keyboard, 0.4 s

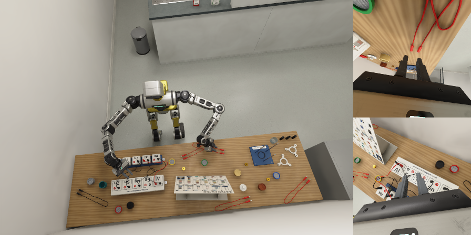R -412 1382 185, 44 79 -43, -70 0 -72, 23. L 253 1598 429, 63 76 -16, 26 -1 97, 23. Base. Camera 2467, -5 91 42, 100 5 0

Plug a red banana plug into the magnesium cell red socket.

L> d45 f36 s14 q3
